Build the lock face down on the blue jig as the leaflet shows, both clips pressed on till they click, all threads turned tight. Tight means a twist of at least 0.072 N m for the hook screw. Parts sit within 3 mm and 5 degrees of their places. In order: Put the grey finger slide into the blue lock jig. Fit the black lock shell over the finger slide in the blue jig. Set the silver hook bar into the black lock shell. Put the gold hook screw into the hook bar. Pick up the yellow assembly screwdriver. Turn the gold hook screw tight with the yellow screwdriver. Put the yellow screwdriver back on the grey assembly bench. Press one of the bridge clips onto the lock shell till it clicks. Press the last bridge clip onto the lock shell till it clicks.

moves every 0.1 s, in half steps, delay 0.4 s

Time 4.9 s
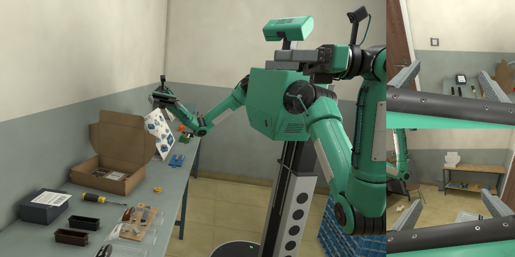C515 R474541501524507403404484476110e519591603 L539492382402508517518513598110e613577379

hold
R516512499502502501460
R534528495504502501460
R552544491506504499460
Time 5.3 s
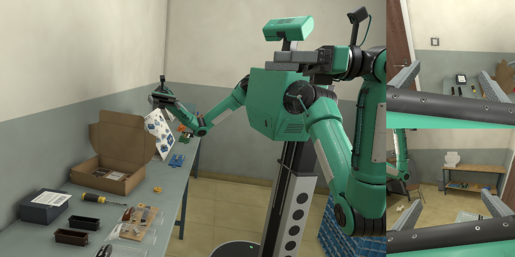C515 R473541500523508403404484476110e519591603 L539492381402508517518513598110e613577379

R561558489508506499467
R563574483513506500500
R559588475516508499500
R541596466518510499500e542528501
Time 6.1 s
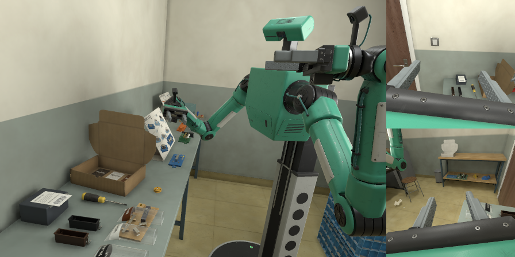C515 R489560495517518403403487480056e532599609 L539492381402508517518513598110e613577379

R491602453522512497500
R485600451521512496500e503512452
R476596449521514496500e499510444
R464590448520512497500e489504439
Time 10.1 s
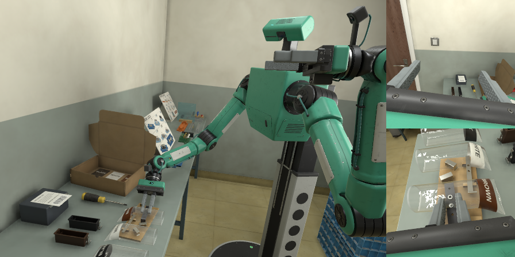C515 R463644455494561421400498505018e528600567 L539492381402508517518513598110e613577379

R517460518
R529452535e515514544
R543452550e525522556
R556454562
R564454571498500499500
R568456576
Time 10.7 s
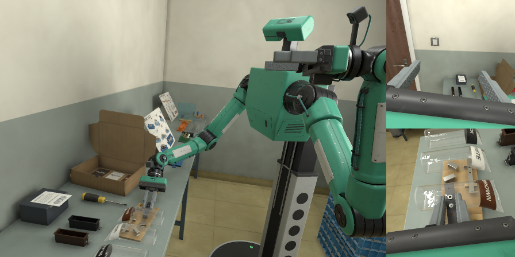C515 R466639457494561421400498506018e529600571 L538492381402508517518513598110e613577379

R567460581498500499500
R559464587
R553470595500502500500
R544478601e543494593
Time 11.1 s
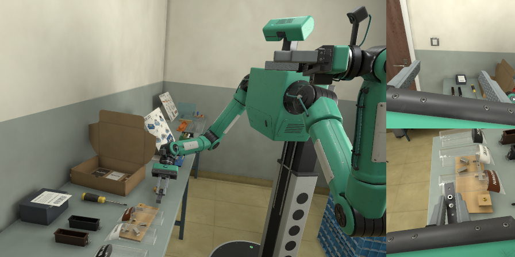C515 R477629471494561421400498506018e535605586 L539492381402508517518513598110e613577379

R536484605e544486594
R525492609498500499500
R518498612498502499500
R516500612
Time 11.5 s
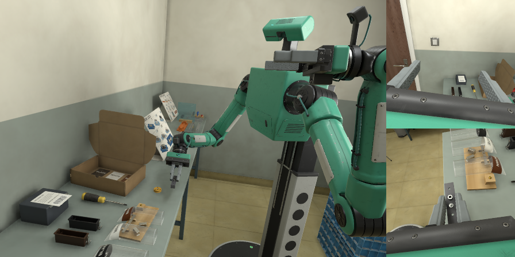C515 R490622490492561421400497508018e544607606 L539492381402508517518513598110e613577379

R518500612500502500500
R518498612
R517498610500502500500
R517500610e546436585
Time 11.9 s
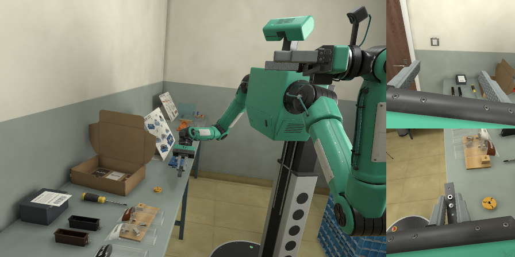C515 R495621513492561421400498509018e554602628 L539492381402508517518513598110e613577379

R517502610498502499500e548432579
R516500612e545424574
R511500611500502500500
R501504611
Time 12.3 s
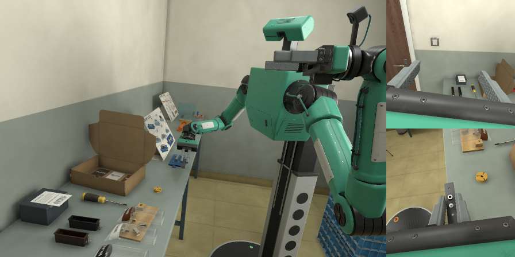C515 R498621536491561421401498510018e563590649 L539492381402508517518513598110e613577379

R492508610
R479512607500502500500
R467514603
R458516601e510496503
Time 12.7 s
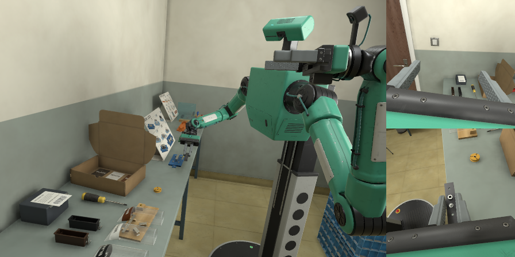C515 R501621563490560421401498512018e575570668 L539492382402508517518513598110e613577379

R456518595
R461520581500502500500
R467524567
R477530548
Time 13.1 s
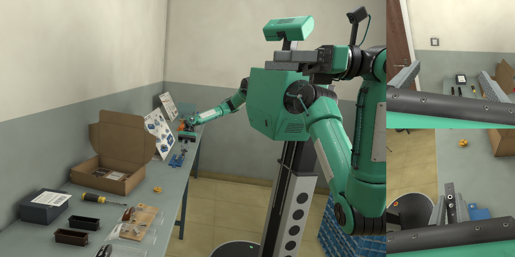C515 R495624583489560421401498512018e578563672 L539492382402508517518513598110e613577379

R487530530
R495522514
hold
R503502500
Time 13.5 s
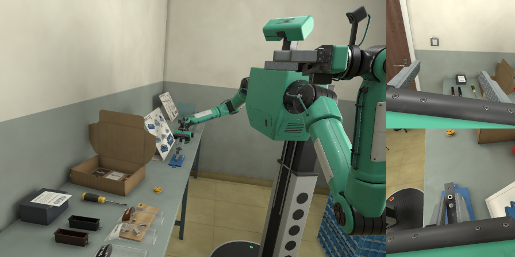C515 R487629600488560421401498513018e578565671 L538492382402508517518513598110e613577379

hold
hold
hold
hold
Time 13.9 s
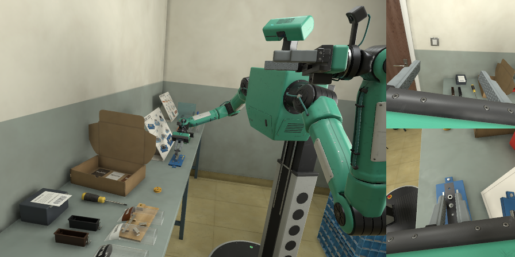C515 R486633602488560421401498513018e577568669 L538492382402508517518513598110e613577379

hold
R501498498
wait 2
R503498500
hold
R503500500
R504514498502500501500
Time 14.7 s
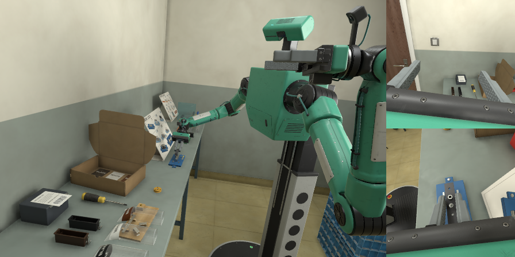C515 R486633602488560421401498513018e577568669 L538492382402508517518513598110e613577379

R505528496
R504534498
R502530501
R502518501
R503508500
hold
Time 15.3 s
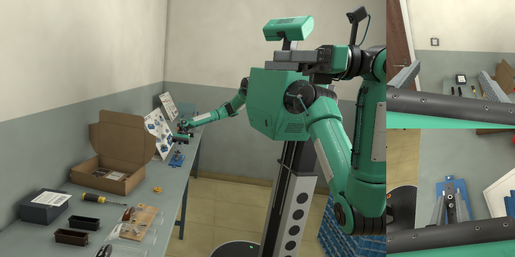C515 R486636601488561421401498513018e577570668 L539492382402508517518513598110e613577379

hold
hold
R502498501500498503500
R502500501
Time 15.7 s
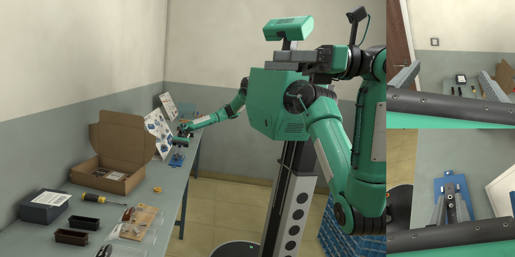C515 R486641601488561421401498513018e577573666 L538492382402508517518513598110e613577379

R502502501
R502504501
R502504501
hold
R502500501
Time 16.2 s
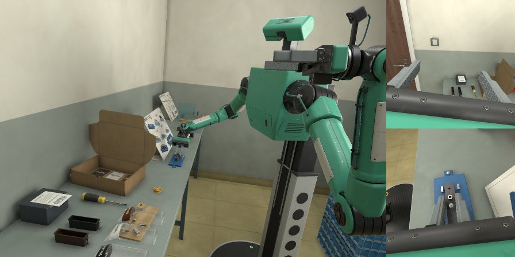C515 R486641602488561421401497512018e577573666 L538492382402508517518513598110e613577379

hold
hold
R502500501500500500512
hold
hold
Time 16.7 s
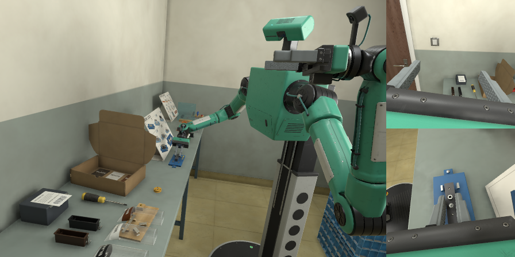C515 R486642602488561421401497512018e577574666 L539492382402508517518513598110e613577379

hold
R501498498
hold
hold
hold
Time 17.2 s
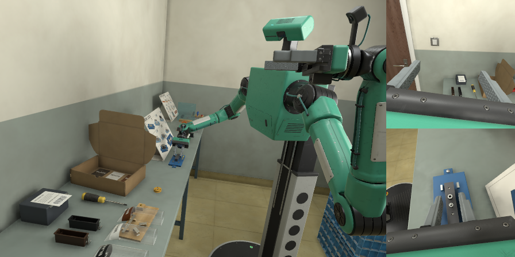C515 R486642602488561421401497512030e577574666 L538492382402508517518513598110e613577379

R500480510500500500538
R497464520500502500500
R491460546500506500500
R485468569500512500500
R477472590500520500500
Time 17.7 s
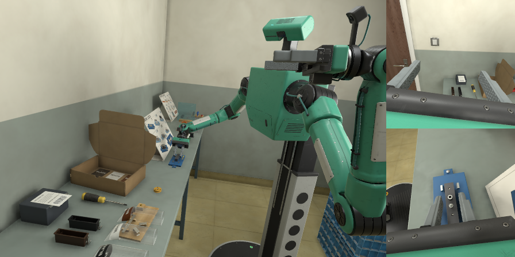C515 R486642602488561421401497512030e577574665 L538492382402508517518513598110e613577379

R474478601498526499500
R472480607498530499500
R472480610500534500500
R476482612500538500500
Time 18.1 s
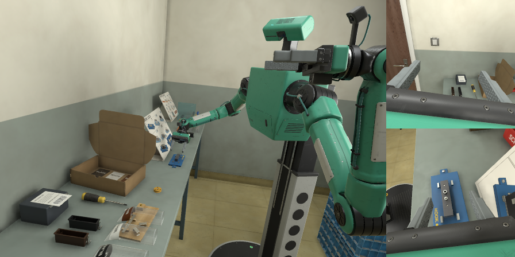C515 R484635611484561422402497517068e578567669 L539492382402508517518513598110e613577379

R480486613500540500500
R486490615500542500500
R492492617500542500500
R499494617499544502500
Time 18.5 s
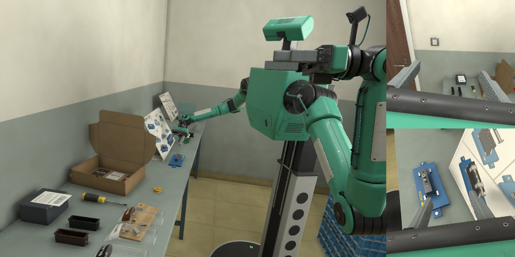C515 R478630633468560427408498538068e582563672 L538492382402508517518513598110e613577379

R505496616499546502500
R509500617500546500500
R509498617500544500500
R511498618500546500500
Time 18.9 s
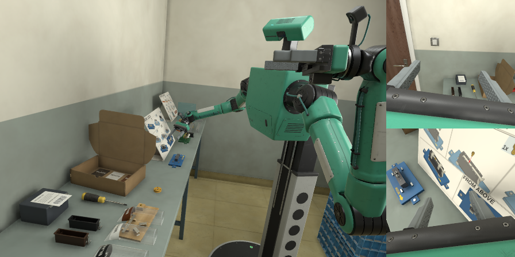C515 R474628658448560439423498564068e588561673 L539492382402508517518513598110e613577379

R511500618500546500500
R512500617500542500500
R515500616502540501500
R520500616502540501500
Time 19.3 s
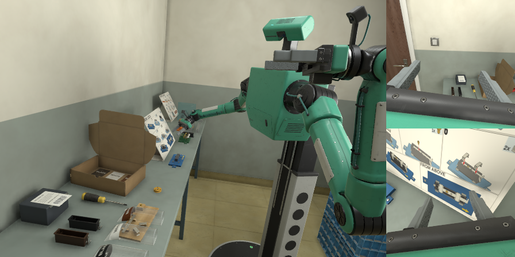C515 R475627684431559459449499586068e594561673 L539492382402508517518513598110e613577379

R529500615500538500500
R544504604500534500500
R560508590502530501500
R568514569502524501500
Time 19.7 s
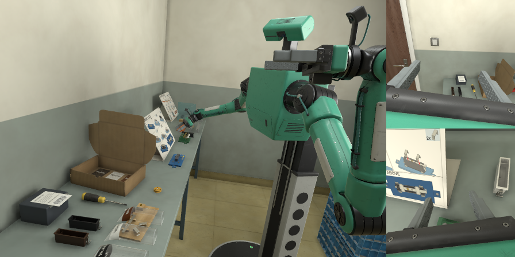C515 R478628709421559482478500598068e594561673 L538492382402508517518513598110e613577379

R564518551500518500500
R549528532500512500500
R528530516
R512522507
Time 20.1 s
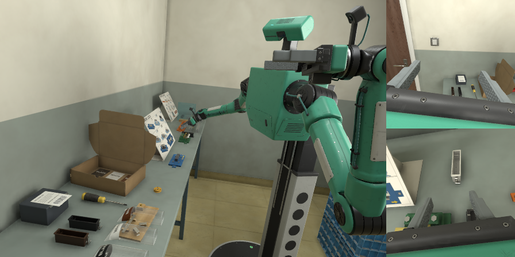C515 R487629732419559503503500600068e595562672 L538492382402508517518513598110e613577379

hold
hold
hold
hold
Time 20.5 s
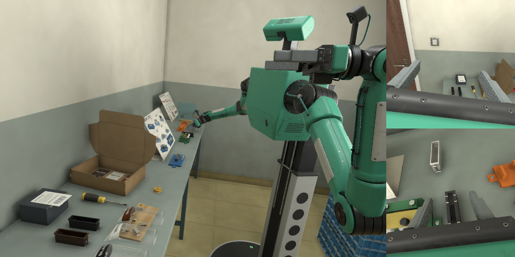C515 R497635740420559510512500599068e597565670 L539492382402508517518513598110e613577379

hold
R502508494500500500474
R504518488
R504522491
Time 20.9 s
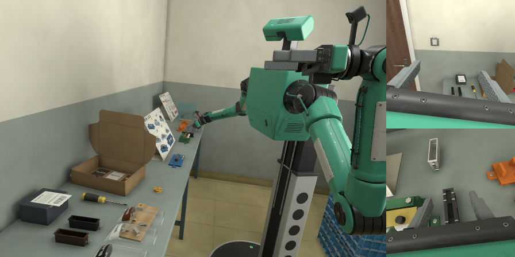C515 R497636741420559510512500599068e596566670 L538492382402508517518513598110e613577379

R504520495
R503520500
R503518500
R501512498500498500500
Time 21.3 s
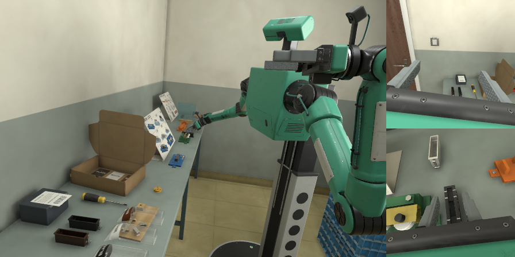C515 R497638739420559510512500599042e596567669 L538492382402508517518513598110e613577379

R503506500
hold
hold
hold
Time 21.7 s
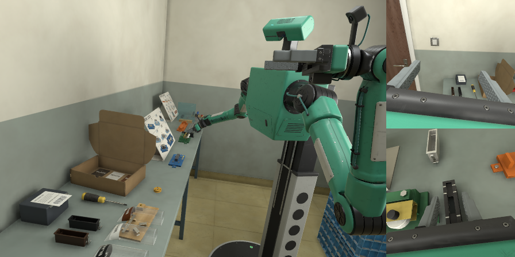C515 R497643739420559510512500599042e594571667 L538492382402508517518513598110e613577379

R503498500502500501460
R501498498500500500460
R501498498500500500466
hold
hold
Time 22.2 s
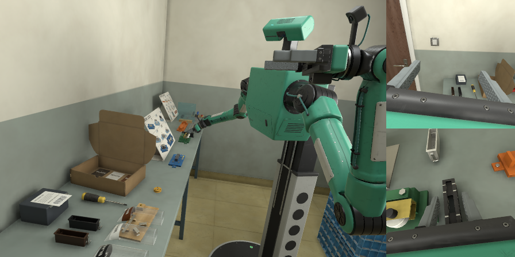C515 R497644739420559509512500599034e593571667 L538492382402508517518513598110e613577379

hold
R503476500
R501452498
R500432487499494502500
R500424470499488502500
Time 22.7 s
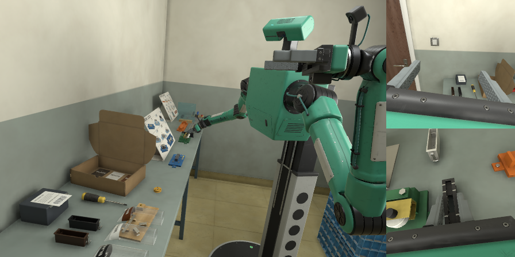C515 R497644739420559509512500599024e593571667 L538492382402508517518513598110e613577379

R496430439500480500500
R490442410500474500500
R488460393499468502500
R490474384499464502500
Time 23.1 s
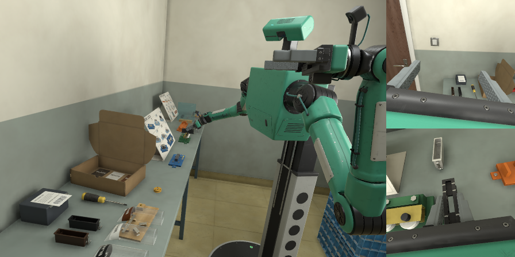C515 R497633737419559507509500600024e598566670 L538492382402508517518513598110e613577379

R489486382500462500500
R490490380500460500500
R489494379499458502500
R490496380499456502500
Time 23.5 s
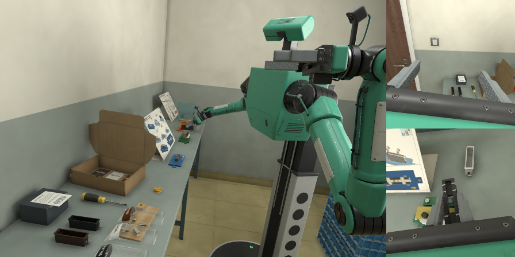C515 R495623718420559491489500599024e609557672 L539492382402508517518513598110e613577379

R490498380500454500500
R492498378500452500500
R492498381500454500500e473496510
R495498381498454499500e466492512
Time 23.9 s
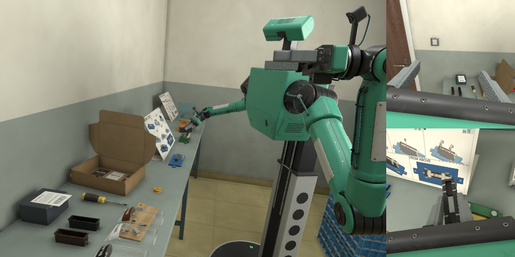C515 R492621692425559469461499592024e612556671 L539492382402508517518513598110e613577379

R495498384498454499500e459494511
R495498384499456502500e454496511
R495500384499456502500
R495498384500458500500
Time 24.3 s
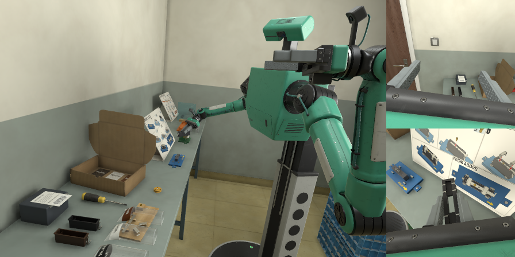C515 R491621667440560446432499574024e608556673 L538492382402508517518513598110e613577379

R494500385500462500500
R494502388500464500500
R495506391500466500500
R494508392499470502500
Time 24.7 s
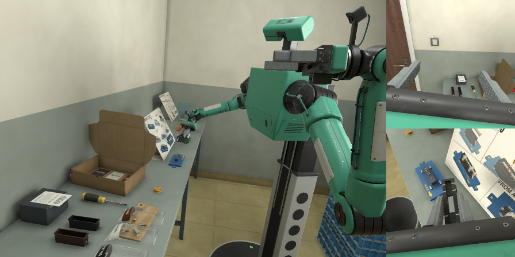C515 R489622641461559429412499548024e599554675 L538492382402508517518513598110e613577379

R494510402499476502500
R495516421502482501500
R497524445502490501500
R499528469
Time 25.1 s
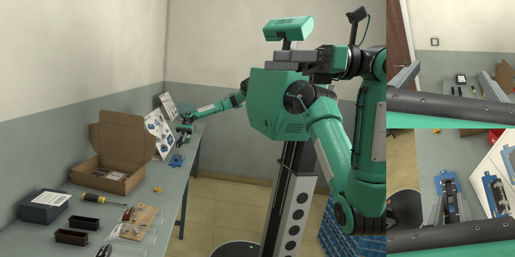C515 R488623617481560422403499523024e585554676 L538492382402508517518513598110e613577379

R500520487
R501508498500500500500
R502500501
hold
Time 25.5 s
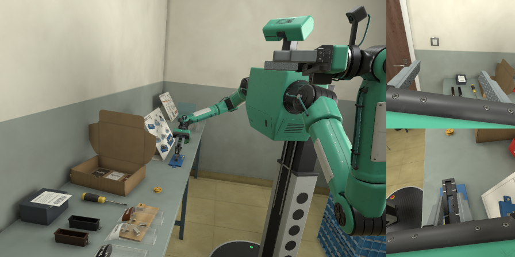C515 R487628601489560421401499512024e576562672 L538492382402508517518513598110e613577379

hold
hold
R500506500
R498514499
R500522497
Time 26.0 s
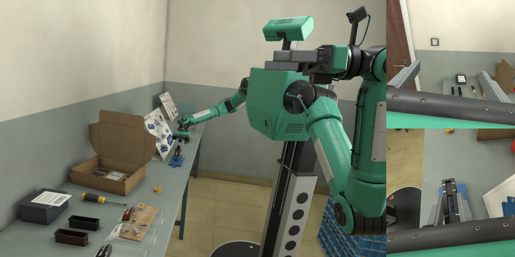C515 R486630601489560421401499512024e575563671 L538492382402508517518513598110e613577379

R500526500
R502530501
R503528500
R503518500
R502506501
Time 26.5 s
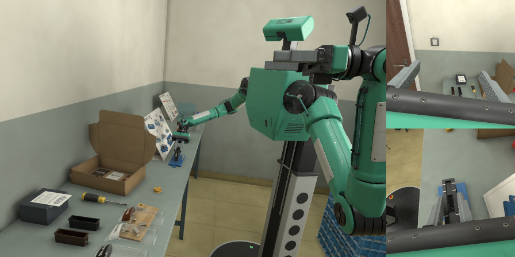C515 R486633601489560420401499512024e575567669 L538492382402508517518513598110e613577379

hold
hold
R500500500500498500500
R502502501
